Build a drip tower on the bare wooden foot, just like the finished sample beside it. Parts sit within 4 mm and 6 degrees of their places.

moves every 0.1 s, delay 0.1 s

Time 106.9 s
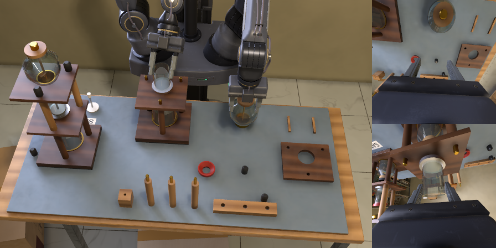C553 R476757492483571431597500476056e436675575 L542766465500600500600500493067e551678537

hold
hold
R500500501
R500501501500500500516
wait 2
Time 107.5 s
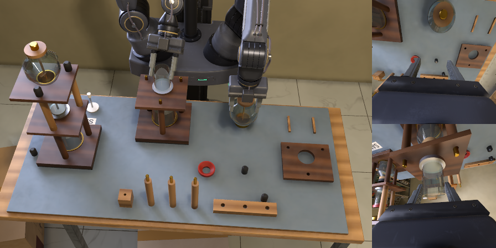C553 R476758492483571431597500476056e436675575 L542766465500600500600500493067e551678537

hold
hold
hold
R500497503
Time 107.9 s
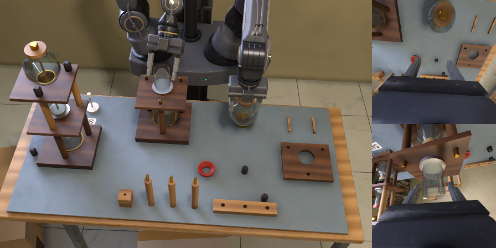C553 R476758492483571432597500476072e436675575 L542766465500600500600500493067e551678537

R502489510
R505479520
R508470529
R506466534501500500500
